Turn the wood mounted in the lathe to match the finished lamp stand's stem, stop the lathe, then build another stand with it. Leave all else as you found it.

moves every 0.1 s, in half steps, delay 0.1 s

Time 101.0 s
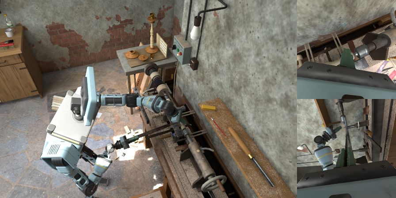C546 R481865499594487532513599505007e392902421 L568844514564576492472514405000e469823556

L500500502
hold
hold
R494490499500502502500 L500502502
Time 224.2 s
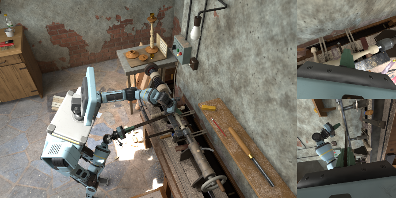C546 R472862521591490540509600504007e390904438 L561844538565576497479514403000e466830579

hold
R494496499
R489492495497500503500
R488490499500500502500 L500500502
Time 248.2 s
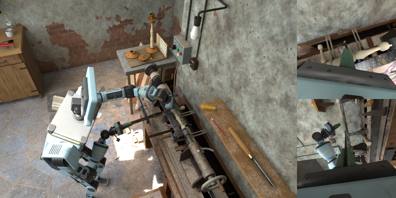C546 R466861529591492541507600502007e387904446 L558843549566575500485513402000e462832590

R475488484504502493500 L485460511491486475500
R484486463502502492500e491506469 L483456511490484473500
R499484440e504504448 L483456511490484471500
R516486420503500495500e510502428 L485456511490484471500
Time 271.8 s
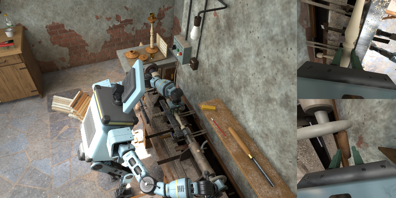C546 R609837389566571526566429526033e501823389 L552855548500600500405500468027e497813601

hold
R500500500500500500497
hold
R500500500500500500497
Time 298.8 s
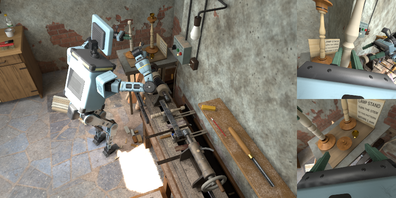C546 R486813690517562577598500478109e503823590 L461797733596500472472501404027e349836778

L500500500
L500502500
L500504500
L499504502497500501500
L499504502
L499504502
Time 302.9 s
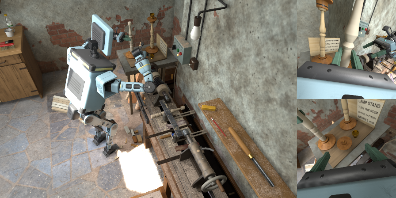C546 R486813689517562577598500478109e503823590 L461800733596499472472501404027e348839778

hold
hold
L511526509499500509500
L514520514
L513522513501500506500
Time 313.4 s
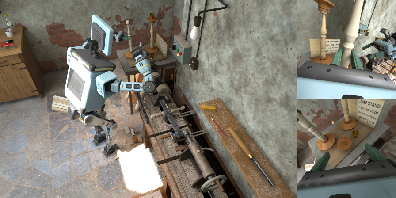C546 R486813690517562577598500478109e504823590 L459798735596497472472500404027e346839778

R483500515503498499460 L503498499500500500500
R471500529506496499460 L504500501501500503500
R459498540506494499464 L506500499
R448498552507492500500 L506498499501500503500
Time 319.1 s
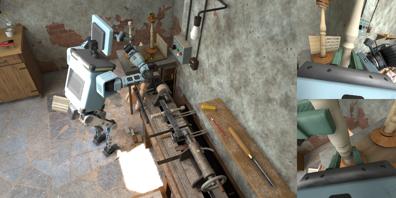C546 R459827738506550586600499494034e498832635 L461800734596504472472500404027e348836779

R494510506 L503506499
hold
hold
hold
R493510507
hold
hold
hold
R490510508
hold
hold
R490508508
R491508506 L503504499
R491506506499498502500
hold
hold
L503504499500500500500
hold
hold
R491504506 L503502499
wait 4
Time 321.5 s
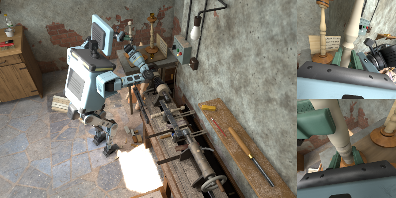C546 R459827738506550586600499493034e497832635 L461800734596504472472499404027e348836779

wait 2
R494506506 L503504499
R496508507499502502500 L504506498500504500500
R496510507499506502500 L504506498502508501500
R496510507497508501500e496494509 L504508498501510503500
R496510507497508501500e495492511 L504508498499510502500
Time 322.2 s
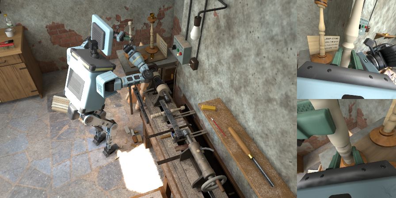C546 R459827739510550586599500489034e497831636 L461800734595504468468500405027e347835779

R497510505497508501500 L504508498499510502500
R497510505497508501500 L504508498501510503500
hold
hold
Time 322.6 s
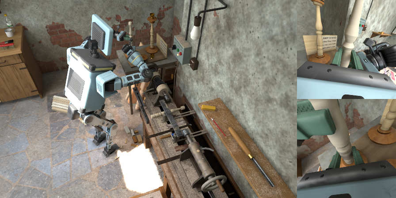C546 R459827739514550585599500484034e497831637 L461801734593505463462500407027e347834779

R497506505498500499500
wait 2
R498508503 L502504497
R499510502 L502506497498500499500
R499512502 L502510497
R500514500 L504512498
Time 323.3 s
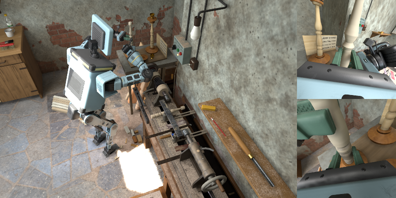C546 R459827739514549586599500484034e497831637 L461801734593504463462500407027e347835779

hold
hold
hold
R501512503497496501500 L503510499501498503500
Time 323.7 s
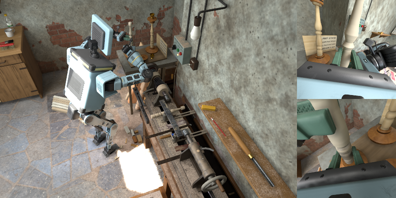C546 R459827739514549586599500484034e497831637 L461801734593504462462500407027e347835779

R499512502497492501500 L503510499501494503500
R499512502497490501500 L502510501499492502500
R499512502496490499500 L501508503499490502500
R499512502497490501500 L501508503498490503500
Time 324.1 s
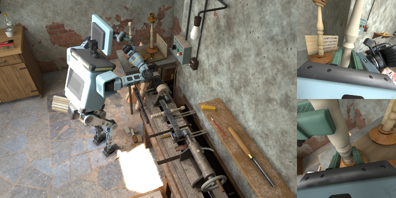C546 R459828739509549586599500489034e497832635 L461802734595503468468500405027e347836779

R501510503497490501500 L502508501499492504500
R502510501
L502508501501498503500
hold
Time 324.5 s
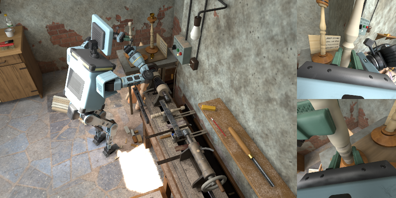C546 R459828739506549587600500493034e498833634 L461802734596504472472500404027e347836779

hold
R502512501 L502510501
R502514501
R502516501 L502512501
L502514501
R502518501
hold
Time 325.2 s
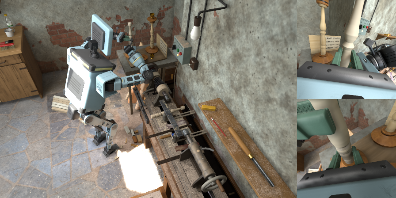C546 R459828739506549587600499494034e498833634 L461802734596503472472500404027e347837779

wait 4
R502516501 L502512501
L502514501
R502518501
hold
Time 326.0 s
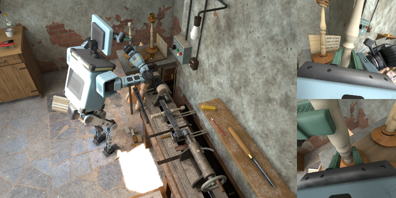C546 R459829739506549587600499494034e498833634 L461802734596503472472500404027e347837779

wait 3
L503512502
R502516501
R502518501 L503514502
hold
hold
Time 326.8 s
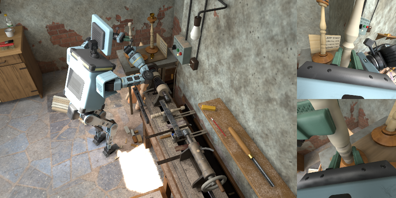C546 R459829739506549587600500494034e498833634 L461803734596503472472500404027e347837778

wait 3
R502516501 L503514499
R502518501
hold
L503512502
hold
hold
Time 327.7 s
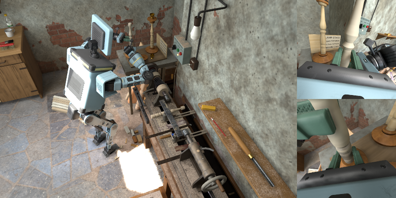C546 R459830739506549587600500494034e498834634 L461803734596503472472500404027e347838778

hold
hold
R502516501 L502512501
R502518501 L503514502
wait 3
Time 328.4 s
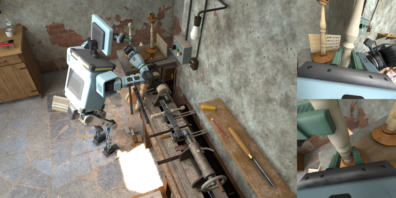C546 R459830739506549587600500494034e498834634 L461804734596503472472500404027e347838778

R502514501497502501500 L503512499501504503500
R502514504496506499500 L501512498499508504500
R502516504494510501500 L501512498499510504500e489484505
R502516504496510502500 L501512498501512503500
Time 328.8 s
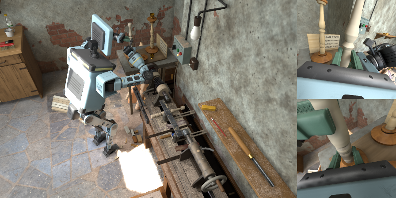C546 R459830739509549586599500490034e497834635 L461804734595504468468500405027e345836779

R502516504497510501500 L501512498499512504500
R502514504497508501500 L501512498501510503500
hold
R501514503496502502500
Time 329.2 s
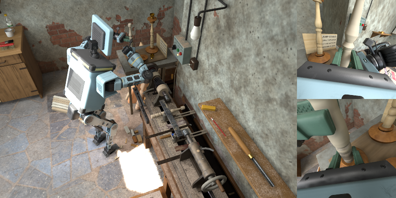C546 R459831739514549586599499484034e497834637 L461804734593503463463500407027e345835779

hold
hold
R501514503496498502500 L503510499499498504500
R501514503496494502500 L503512499499494504500
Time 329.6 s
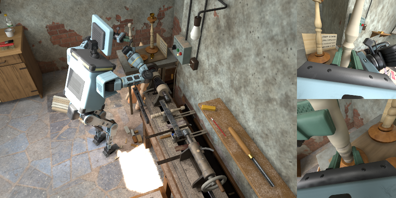C546 R459831739513549586599500485034e497834636 L461804734593504463463500407027e345835779

R499516504497490501500 L502512501501490503500
R499516504497490501500e505500489 L502512501501490503500
R501516503494490501500 L502512501498492503500
R501516503494492501500 L503512502498492503500
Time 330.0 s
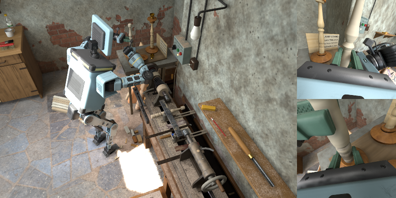C546 R459831739508549587600500491034e498834634 L461805734595504470470500405027e345836779

R501516503497494501500
hold
hold
R502514504497502501500 L503512499499504504500
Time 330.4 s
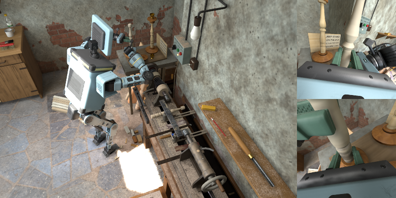C546 R459831739506549587600500494034e498834634 L461805734596504472472500404027e346837779

R502514504497506501500 L503512499499508504500
R502516504497510501500 L503512499501510503500
R502516504497510501500 L501512498501510503500e492486502
R502516504496510499500 L503512499501510503500
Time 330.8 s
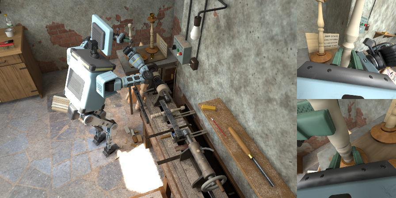C546 R459832739511549586599500488034e497834635 L461805734594504466466500406027e344835779

R502516504494508501500 L502512501501510503500
R502516504497506501500 L502512501
R502514504497502501500
hold
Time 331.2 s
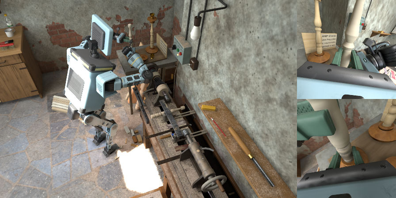C546 R459832739514549586599500484034e497834636 L461806734593504462462501407027e344834779

hold
R501514503496494502500 L502512501499494504500
R501516503497488501500 L502512501499488504500
R501516503497486501500 L502514501499486504500
R501516503497488501500 L503514502498488503500e503506499
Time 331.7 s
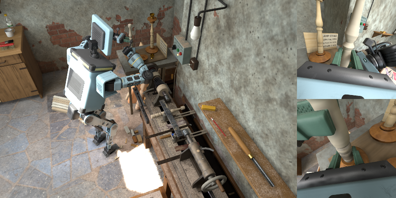C546 R459832739509549587599500489034e497835634 L461806734595504468468501405027e344835779

R501516503496492502500
hold
L502510501
L502510501499500502500
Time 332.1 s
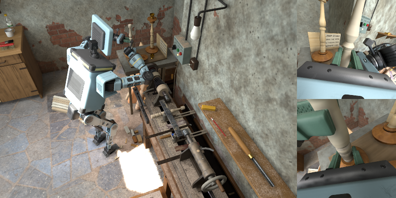C546 R459832739506549587600500493034e498835633 L461806734596504472472500404027e344835779

hold
hold
R502514504497504501500 L503512499501506503500
R503516502497510501500 L501512498501512503500
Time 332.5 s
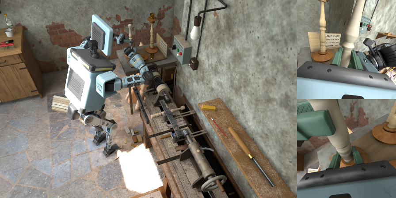C546 R459832739507549587600500492034e498835634 L461806734596504471471500404027e344835779

R503516502497514501500 L501514498499516504500
R503516502496514502500 L503514499499514504500
hold
R502514504497504501500 L502512501501502503500
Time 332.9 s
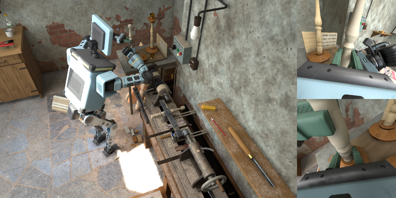C546 R459833739513549586599500484034e497835636 L461807734593504463463500407027e343832780

hold
L502510501
R502514504497500501500
R501514503497496501500 L502512501499494504500
R501516503497490501500 L503512502499490504500e500496500
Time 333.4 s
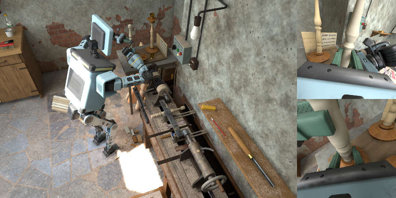C546 R459833739514549586599500484034e497835635 L460807733593504463463500407027e342832780

R501516503496486502500 L503514502499486504500e500502500
R499516504496486499500 L503514502499486502500e503510499
Le503508499
R501514503497496501500
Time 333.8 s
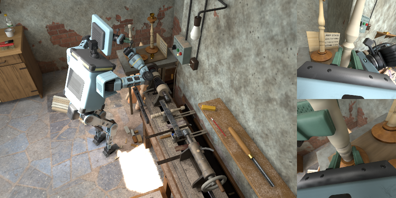C546 R459834739506549587600499493034e498836633 L461807734596504472472500404027e343833780

L503510502499500504500
hold
hold
R502514504497504501500 L503512499501506503500
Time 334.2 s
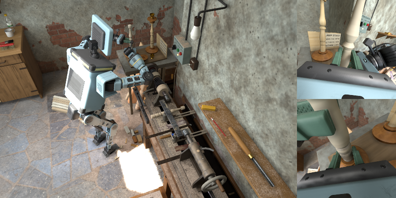C546 R459834739506549587600500494034e498836633 L461807734596504472472500404027e343833780

R503516502497510501500 L503514499501512503500
R503516502497514501500 L501514498499516504500
R503518502496514502500 L501514498499514504500
L503514499
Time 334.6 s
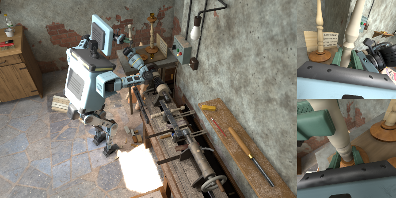C546 R459834739513549586599500486034e497836635 L461808734593504464464500407027e341829780

L503514499501504503500
hold
hold
R501512503497502501500 L501508498
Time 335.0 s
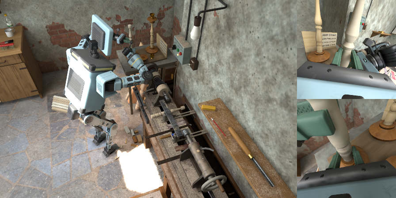C546 R459834739514549586599500485034e497836636 L461808734593503463463500407027e341829780

R502506501 L501504498501502503500
R500504500 L501502498
R500500500499502502526 L499500497
L499498497500500500500
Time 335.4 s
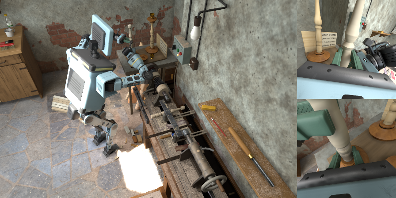C546 R459834739514550586599500484038e497836636 L461808734592504462462499407027e341829780

hold
hold
hold
R501500498
R499498497
